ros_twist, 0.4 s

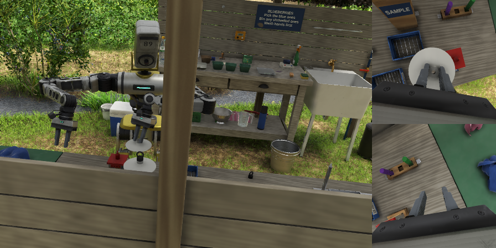R 451 -370 193, 38 -14 -91, -34 -94 0, 40. L 419 -9 214, 35 -23 -91, -56 -83 -1, 25. Base. Camera 1856 70 1012, -89 9 -44, 7 99 8

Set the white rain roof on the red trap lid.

right_twist: {linear: {x: 0.000, y: 0.000, z: 0.000}, angular: {x: 0.00, y: 0.00, z: 0.00}}
right_gripper: {position: 0.040}
left_twist: {linear: {x: -0.004, y: -0.185, z: -0.047}, angular: {x: 0.00, y: 0.00, z: 0.00}}
left_gripper: {position: 0.012}
cmd_vel: {linear: {x: 0.000, y: 0.000}, angular: {z: 0.000}}
